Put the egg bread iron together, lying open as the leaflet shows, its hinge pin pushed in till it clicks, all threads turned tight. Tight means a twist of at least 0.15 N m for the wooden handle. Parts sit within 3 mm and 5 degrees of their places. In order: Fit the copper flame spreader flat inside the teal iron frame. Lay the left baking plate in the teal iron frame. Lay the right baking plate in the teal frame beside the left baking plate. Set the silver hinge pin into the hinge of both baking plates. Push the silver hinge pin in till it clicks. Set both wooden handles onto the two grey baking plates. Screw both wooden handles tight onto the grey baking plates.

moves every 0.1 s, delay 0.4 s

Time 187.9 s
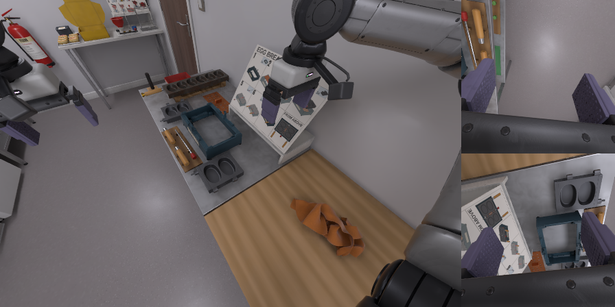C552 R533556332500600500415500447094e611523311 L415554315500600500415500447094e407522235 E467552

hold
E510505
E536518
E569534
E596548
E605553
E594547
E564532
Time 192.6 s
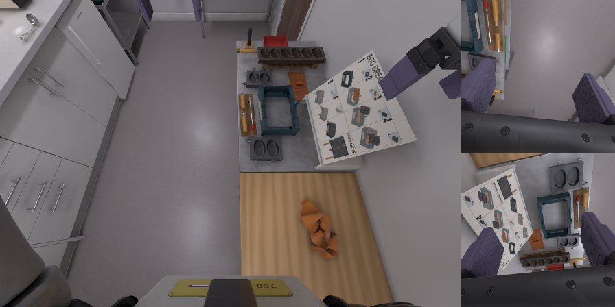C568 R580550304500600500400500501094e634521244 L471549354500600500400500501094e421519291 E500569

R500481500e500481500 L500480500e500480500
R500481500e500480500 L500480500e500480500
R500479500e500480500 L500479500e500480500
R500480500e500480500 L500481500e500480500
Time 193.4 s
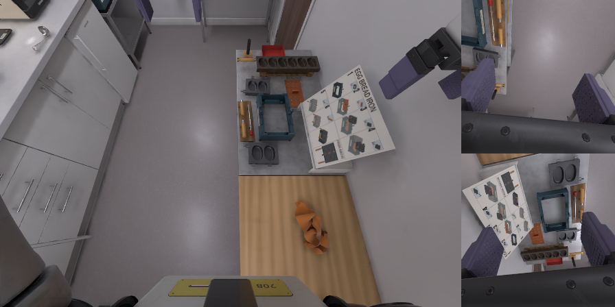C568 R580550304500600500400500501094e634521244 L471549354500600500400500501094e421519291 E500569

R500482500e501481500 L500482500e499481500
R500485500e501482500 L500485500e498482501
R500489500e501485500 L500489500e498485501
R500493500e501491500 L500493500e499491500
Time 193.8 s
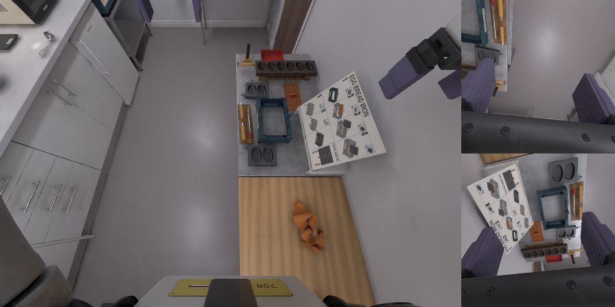C568 R580551304500600500400500501094e634521244 L471549354500600500400500501094e421519291 E500569

R500496500 L500496500
hold
hold
hold
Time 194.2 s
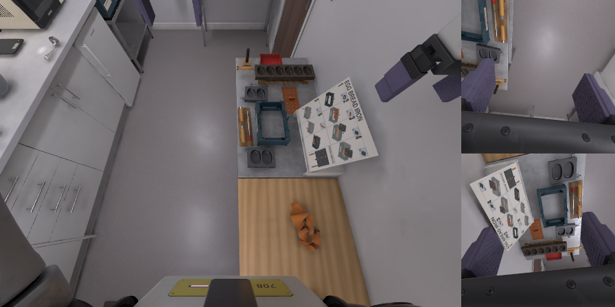C568 R580553304500600500400500501094e634521244 L471551354500600500400500501094e421519291 E500569

hold
R500501500
R500504502500500499500
R501509504500499498500
R501515506499498497500
R501522508499497495500
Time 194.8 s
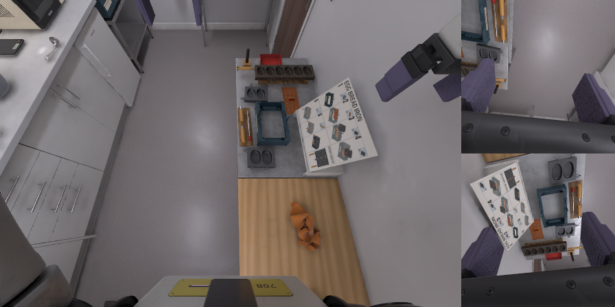C568 R580552304500600500400500501094e634520244 L471551354500600500400500501094e421519291 E500569

R501528510499496494500
R501533512499495493500
R501538512498494492500e496512520
R501544511498492492500e496516522
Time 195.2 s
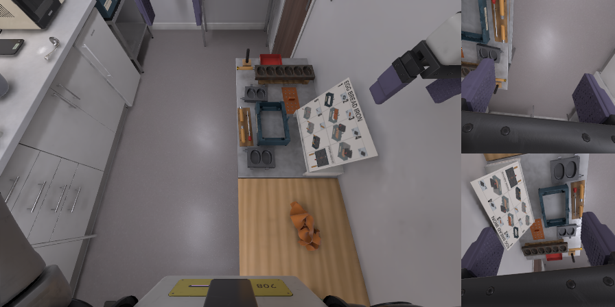C568 R580556306503600500400503499094e634521246 L471551354500600500400500501094e421519291 E500569

R500550510498491492500e495517523
R499554508498489491500e494519524
R499558506498487491500e493521524
R498561502497486492500e493525524
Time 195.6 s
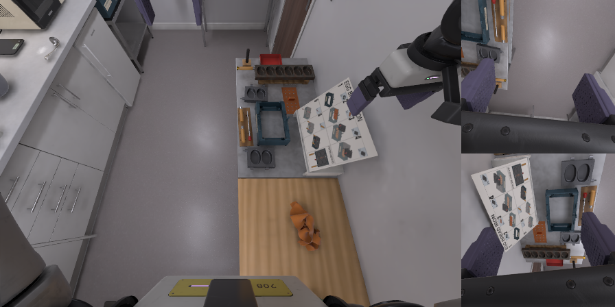C568 R581570310513599498401513492094e632524253 L471551354500600500400500501094e421519291 E500569

R496563499497484492500e492529525
R493565494496482493500e492533524
R491566489496481495500e491535522
R489566484496480497500e492537519
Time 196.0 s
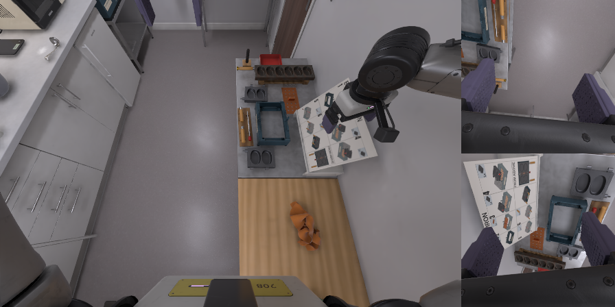C568 R580594314526596497406525475094e629533263 L471551354500600500400500501094e421519291 E500569

R486565479496479499500e491539517
R483564474495478500500e492543514
R482561469495478502500e491543512
R480557464495478503500e492542508
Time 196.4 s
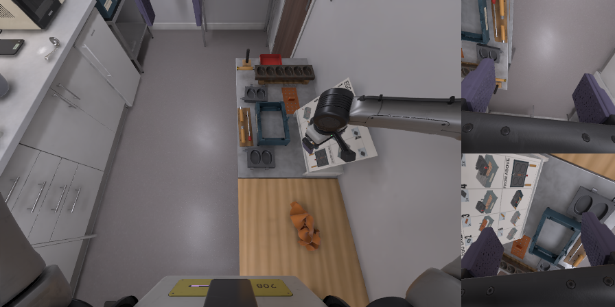C568 R578622312537593500419532451094e626546274 L471551354500600500400500501094e421519291 E500569

R478552460494479505500e492544504
R476548456494480506500e493544501
R476543455495481507500e492541499
R476537455495482508500e492538497
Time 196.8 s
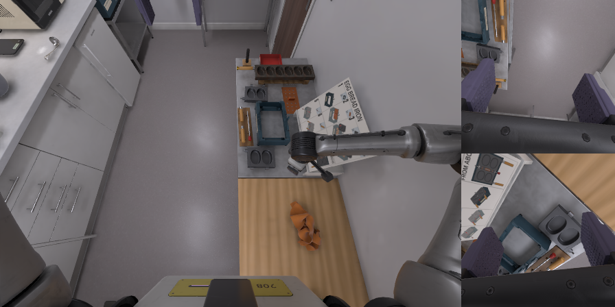C568 R571649301536593505439528426094e622564281 L471551354500600500400500501094e421519291 E500569

R476531455495484509500e494536494
R477526456495486509500e494534493
R478521458495487509500e494530492
R480516462496489509500e495526491
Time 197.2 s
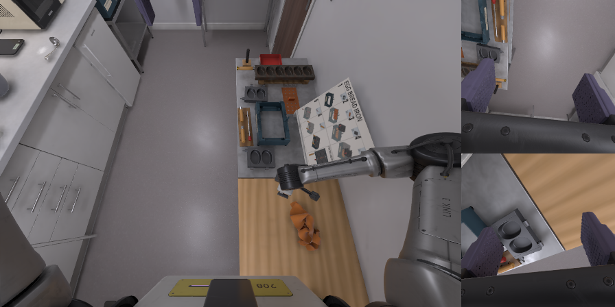C568 R561671283527596507463517409094e618583282 L471551354500600500400500501094e421519291 E500569

R483512466497491508500e496522492
R486510471497492506500e496519493
R488507477497494505500e497516493
R491504483498496504500
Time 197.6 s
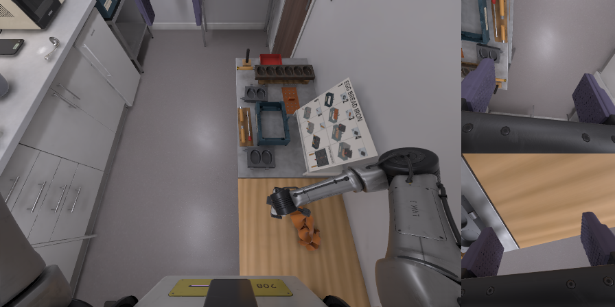C568 R551682264513599504483507402094e615597279 L471551354500600500400500501094e421519291 E500569

R495502489499497503500
hold
R500500499
hold
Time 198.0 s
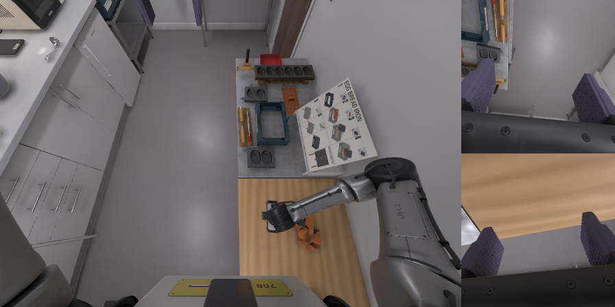C568 R544687252503600501494501400094e613606276 L471551354500600500400500501094e421519291 E500569

hold
L500501499500500500460
L499505497500500500460
L498511495500500500460
L496521490
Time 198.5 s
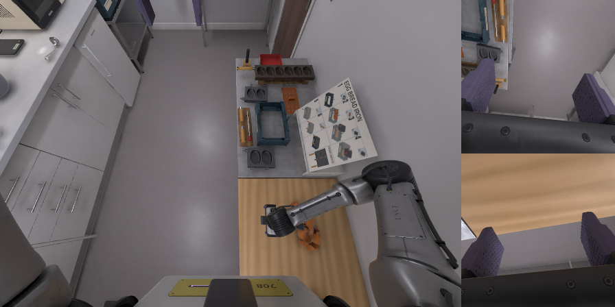C568 R543687249500600500497500400094e613608275 L471551354500600500400500501094e421519291 E500569

L494530485
L492541480500500500460e472510495
L491548477500500500462e471512495
L490552474e471515495
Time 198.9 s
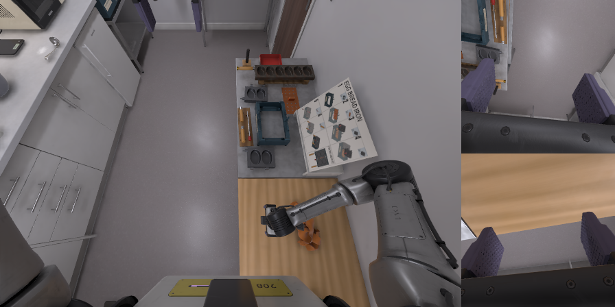C568 R543687249500600500497500400094e613608275 L470554353500600500400500501092e419519291 E500569

L490554473e473518496
L490555473e476519496
L490554473e479519497
L490554473e481520498
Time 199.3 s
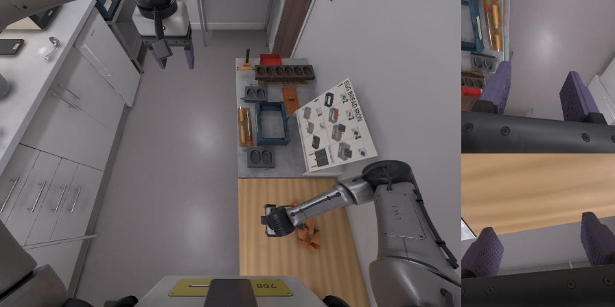C568 R543687249500600500497500400094e613608275 L467573344500600501400500501056e408524289 E500569

L490555473e484521499
L490555472e486522499
L490554472e486523499
L490554473e488524500
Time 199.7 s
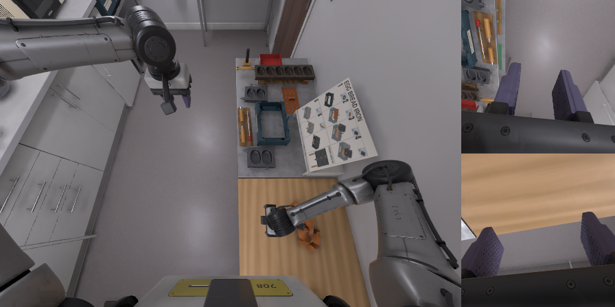C568 R543687249500600500497500400094e613608275 L462596332500600501400500501040e397531288 E500569

L490554473e491525501
L490555473e491531501
L490554473e489542499
L490554473e487547496
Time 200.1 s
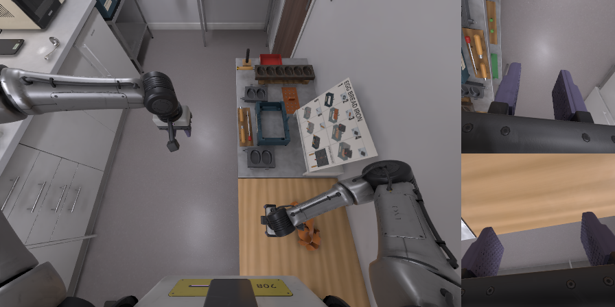C568 R543687249500600500497500400094e613608275 L458620320500600500400500501040e391541287 E500569

Re500500500 L490555472e487548493
L490555473
L490554473e492544490
L490553474e492545487
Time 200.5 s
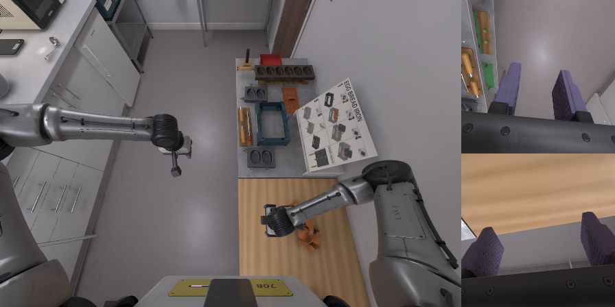C568 R543687249500600500497500400094e613608275 L454643309500600500400500501040e386555288 E500569

L490551474e495539488
L492543478e498529491
L493534483e498526490
L496523489e496521489
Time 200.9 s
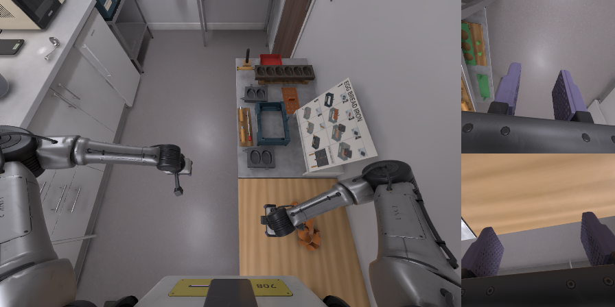C568 R543687249500600500497500400094e613608275 L449667297500600500400500501040e382575285 E500569

L497515492e497516491
L498507497e498507495
hold
hold
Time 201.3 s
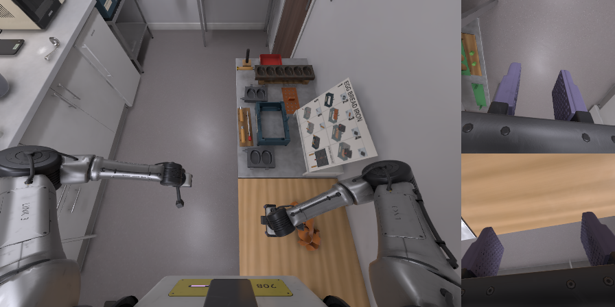C568 R543687249500600500497500400094e612608275 L446685288500600500400500501040e381589280 E500569

hold
hold
B502500497
B505500492
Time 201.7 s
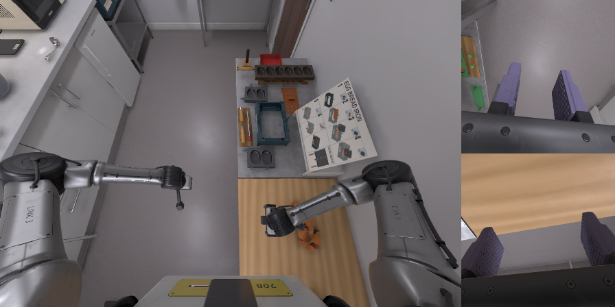C568 R543687249500600500497500400094e612608275 L445688287500600500400500501040e380593277 E500569

B510500486
B514500481
B518500475
B522501469
B526502464
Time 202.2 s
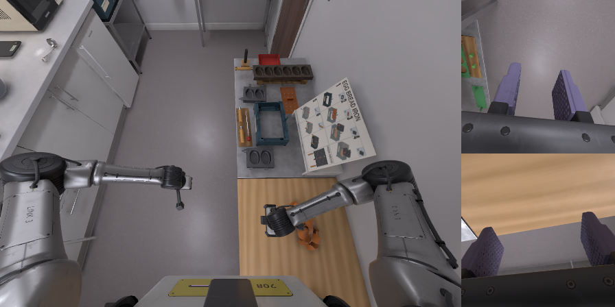C568 R543687249500600500497500400094e612608275 L445688287500600500400500501040e380593276 E500569

B531503459
B535504454
B540505449
B544508445
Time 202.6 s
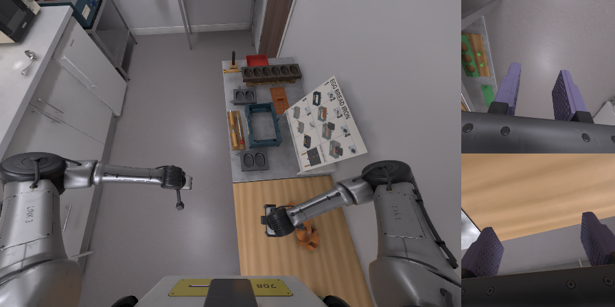C568 R543687249500600500497500400094e612608275 L445688287500600500400500501040e379593275 E500569

B548511441
B551514438
B555517434
B558521431
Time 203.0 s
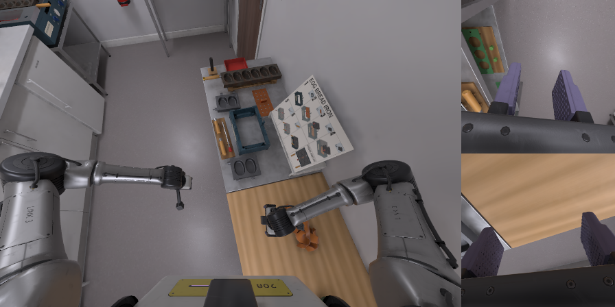C568 R543687249500600500497500400094e611608275 L445688287500600500400500501040e379593273 E500569

B560526428
B561530426
B562534424
B561539423
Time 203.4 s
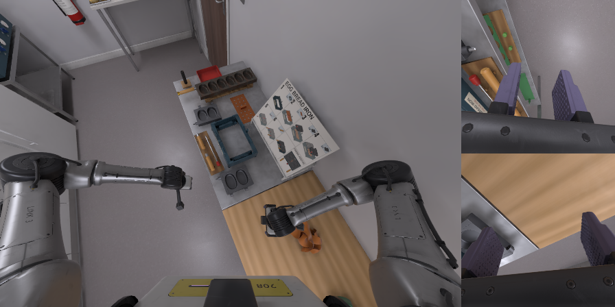C568 R543687249500600500497500400094e612608275 L445688287500600500400500501040e379593271 E500569

B560544422
B558547421
B556551420
B552554421
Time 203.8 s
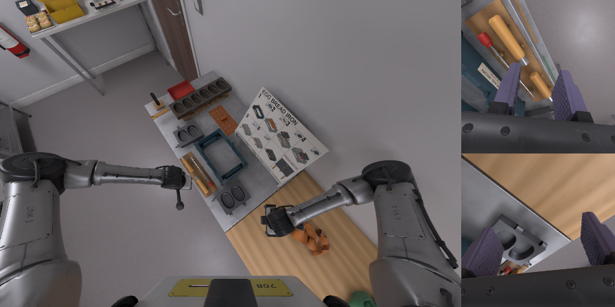C568 R543687249500600500497500400094e613608275 L446688287500600500400500501040e380593271 E500569

B548556422
B543557423
B539557424
L500500499 B534557426
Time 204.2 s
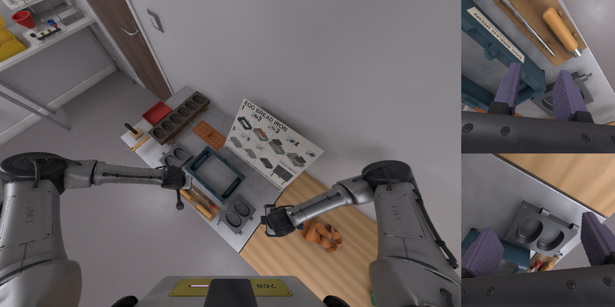C568 R543687249500600500497500400094e613608276 L445688287500600500400500501040e381593271 E500569

B529556429
B524554431
B519552434
B516549438
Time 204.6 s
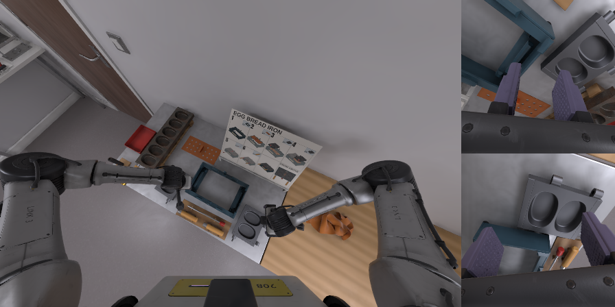C568 R543687249500600500497500400094e614608276 L445688287500600500400500501040e381593273 E500569

B513545442
B509541445
B507537450
B505532455
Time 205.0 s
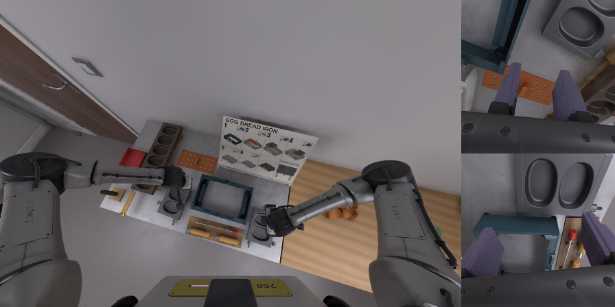C568 R543687249500600500497500400094e613608277 L445688287500600500400500501040e381593274 E500569

B503528459
B501525464
B500521470
B501516476
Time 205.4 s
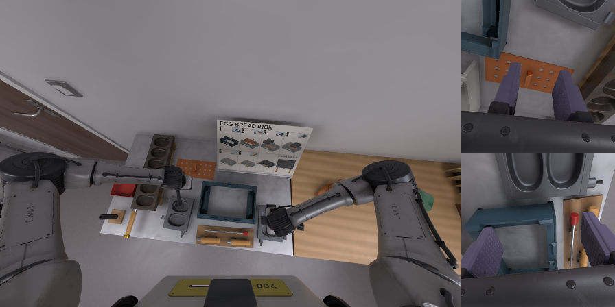C568 R543687249500600500497500400094e613608277 L445688287500600500400500501040e381593275 E500569

B501512481
B499509486
B499505492
hold
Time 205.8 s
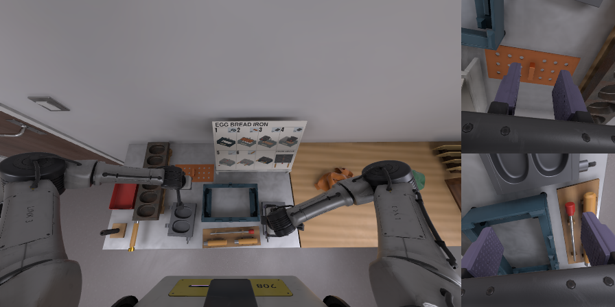C568 R542687249500600500497500400094e613608276 L445688287500600500400500501040e380593276 E500569

hold
hold
hold
hold
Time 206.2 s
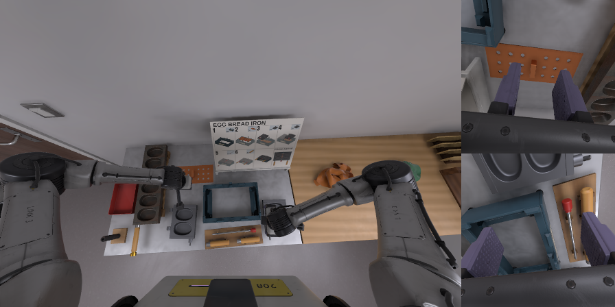C568 R543687249500600500497500400094e612608275 L445688287500600500400500501040e380593277 E500569

R503503500500500500460 L499502502
R506507501500500500460e509504490 L498506506
R512512501500499500460e516506482 L497511511500499500500
R517517501e519506477 L495515515
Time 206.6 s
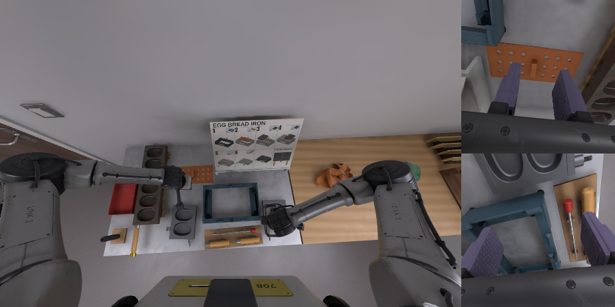C568 R543687249500600500497500400094e612608275 L445688287500600500400500501040e380593278 E500569

R523523502500499500500e520505475 L492519520500498500500
R525527502500498500460e520505474 L491522523
R524525502500498500463e517504476 L493521521500498500500
R520520502e512502483 L494517518
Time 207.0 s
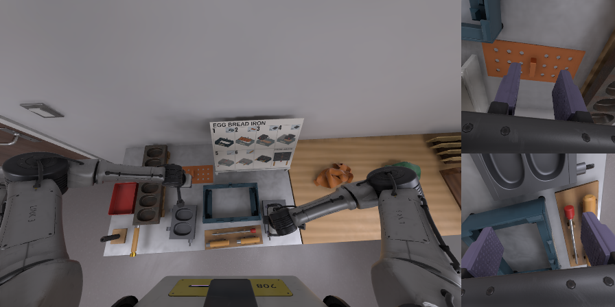C568 R546691249500600500498500400091e616609271 L444691290500600500400500500040e381594278 E500569

R514514502 L495512513500499500500
R508509501500499500500 L497507508
R504504501 L498503503
R501501500 L499501501
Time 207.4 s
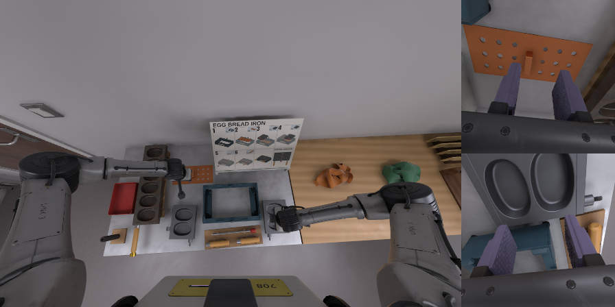C568 R556702250500600500500500400055e624611261 L441700299500600500400500497040e384597280 E500569

hold
hold
L502503503
L503508506
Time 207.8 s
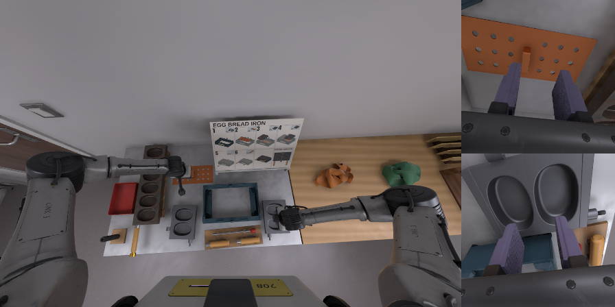C568 R560705250500600500501500400040e625611258 L440702302500600500400500497040e386599280 E500569

L506515511
L507521514500499500500
L508527515
L506529513e523518505
L504528508e520517502
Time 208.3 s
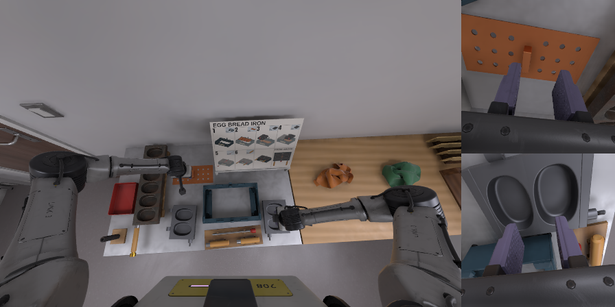C568 R559705250500600500501500400040e625611258 L441704304500600500400500497040e388600281 E500569

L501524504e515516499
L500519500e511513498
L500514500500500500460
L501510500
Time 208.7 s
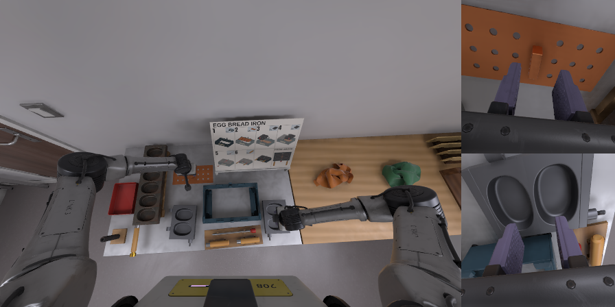C568 R559705250500600500501500400040e625611258 L444715310500600500400500496040e396607283 E500569

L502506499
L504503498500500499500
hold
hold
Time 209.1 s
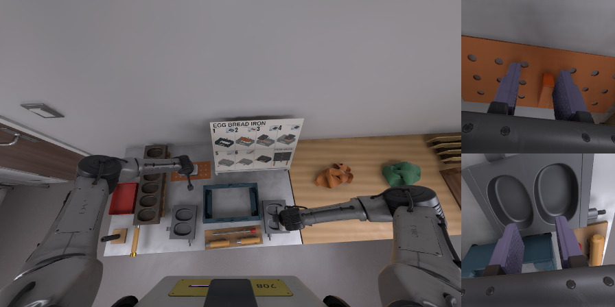C568 R559705250500600500501500400040e625611258 L444723311499600500400499496041e402613283 E500569

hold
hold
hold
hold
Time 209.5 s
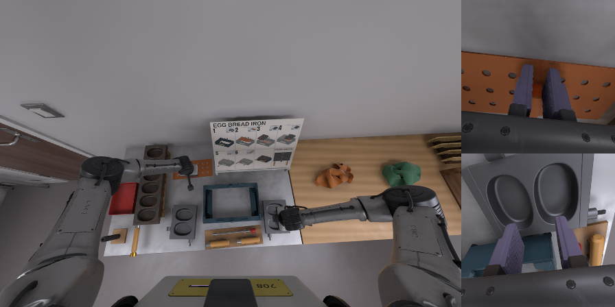C568 R559705250500600500501500400040e625611258 L443725311500600500400500495014e402614282 E500569

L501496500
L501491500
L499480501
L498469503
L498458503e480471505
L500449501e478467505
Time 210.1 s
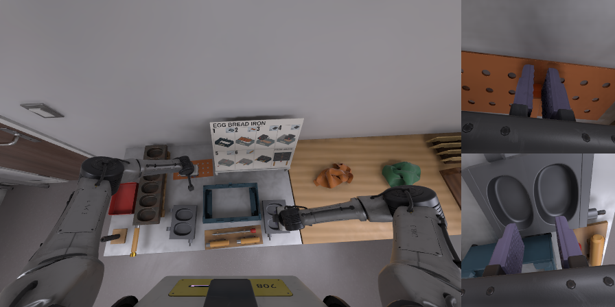C568 R559705250500600500501500400040e625611258 L444725310500600500400500496014e402614282 E500569

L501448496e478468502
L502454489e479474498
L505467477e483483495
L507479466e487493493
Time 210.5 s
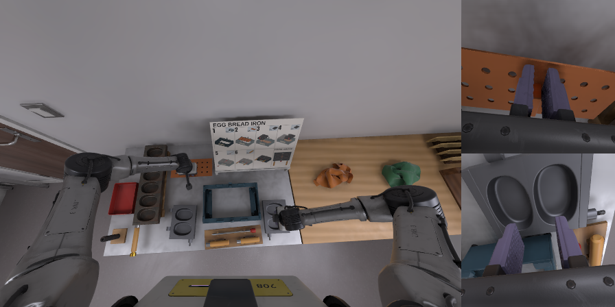C568 R560705250500600500501500400040e625611258 L444714310500600499400500496014e396607284 E500569

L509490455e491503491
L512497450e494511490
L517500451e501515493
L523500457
